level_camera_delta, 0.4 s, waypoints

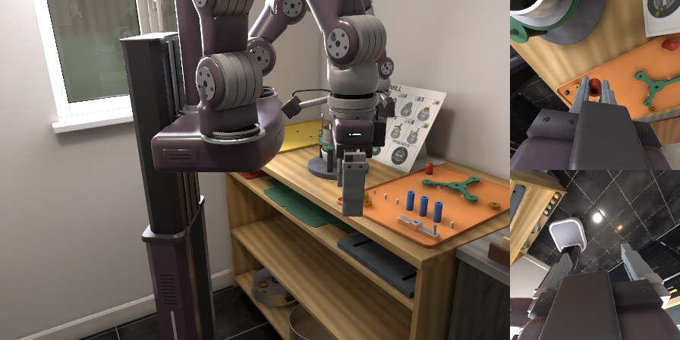R 131 273 590, 0 100 0, -12 0 -99, 94. L 371 412 1295, 0 100 -2, 99 -1 -13, 23. Base. Camera 572, -2 36 93, 100 5 0

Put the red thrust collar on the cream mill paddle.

R500500500500500500500 L443441626499509501478 B500500500
